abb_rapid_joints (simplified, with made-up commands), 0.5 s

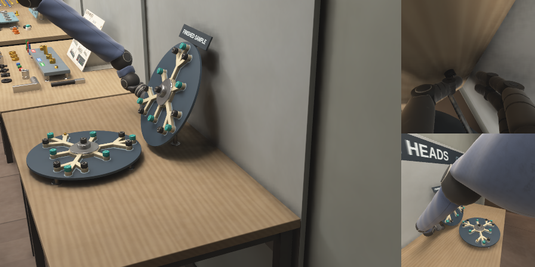R joints 63 63 -122 44 -35 -38 128, 559 -1202 45, -2 -90 -44, 76 -29 58, 26, tips 0 -23 176, 15 25 178, -15 26 178. Torso joints 898. Base. Camera -963 -2492 822, 73 56 -39, 60 -80 -2
MoveAbsJ [62.7,63.3,-121.7,43.6,-35.4,-37.7,128.3], v10, fine, tool0;
g_MoveTo 26.4;
Set_thumb [0.0,-23.4,175.6];
Set_index [15.2,25.5,178.2];
Set_middle [-15.2,25.7,178.3];
Set_torso [897.7];
Set_base [0.0,0.0,0.0];

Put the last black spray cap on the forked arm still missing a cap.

MoveAbsJ [64.9,66.2,-121.7,53.2,-38.3,-44.1,131.7], v100, fine, tool0;
g_MoveTo 36.9;
Set_thumb [0.0,-34.6,178.4];
Set_index [15.2,25.3,178.2];
Set_middle [-15.2,25.6,178.3];
